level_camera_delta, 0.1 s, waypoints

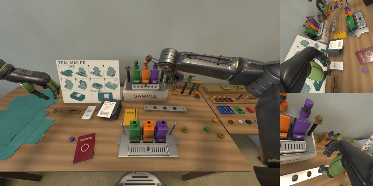R 166 338 432, 3 100 2, 63 -3 78, 35, tips 15 23 124, 23 73 125, 6 73 125, -10 40 66, -22 39 60. L -397 294 294, 0 100 0, -88 1 -47, 14, tips 15 -32 124, 23 -61 126, 7 -61 125, -10 -40 66, -21 -39 59. Base. Head 0 43. Camera 531, 0 68 73, 100 0 0

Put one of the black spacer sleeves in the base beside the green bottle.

R570510550502529499503t500497500i500501500m500501500r500500500l500500500 L500500500t500500500i500499500m500499499r500500500l500500500 B500500500 E500500
